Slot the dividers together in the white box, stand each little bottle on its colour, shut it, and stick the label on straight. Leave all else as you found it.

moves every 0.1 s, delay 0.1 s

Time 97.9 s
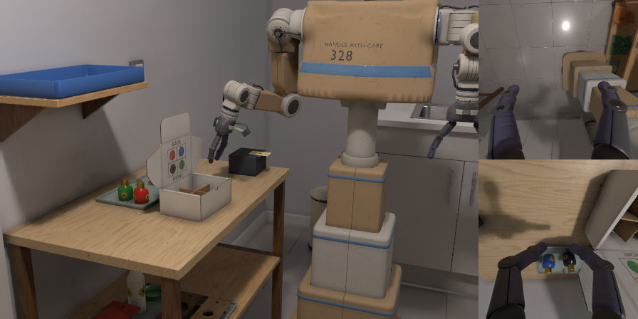C516 R480617668468595503467492406036t500474646i500526647e545576714 L648590574500600500407500537126t500575646i500426647e697507569

R468503532506499504500
R458501521505499503500
R451499513503499502500
R451499506502499502500
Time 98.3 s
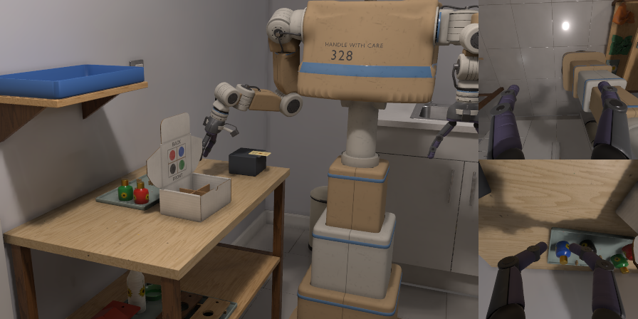C516 R467619683464593510469498405036t500473646i500526647e544577713 L648590574500600500407500537126t500575646i500426647e697507569

R454498503502500502500
R465497502
R477497501
R489498500500499501500
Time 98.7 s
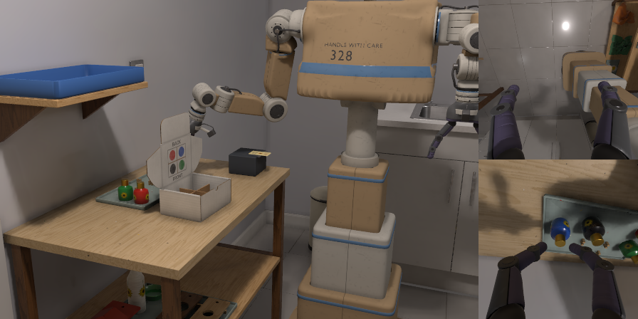C516 R448619685462592512470500405036t500473646i500526647e530579705 L647590574500600500407500537126t500575646i500426647e697507569

R497498500
hold
hold
R499503501
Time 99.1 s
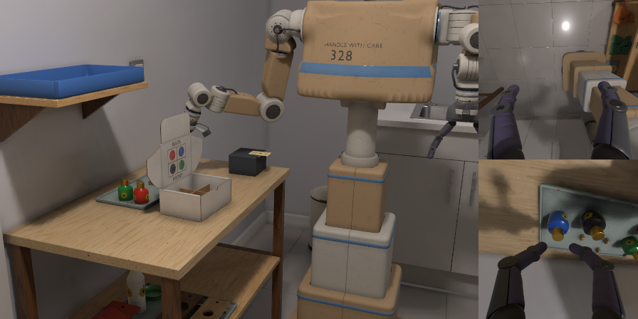C516 R445618684461592512471500404036t500473646i500526647e528579704 L648590574500600500407500537126t500575646i500426647e697507569

R498508501
R498512501
R497516502500501500500
R497513502
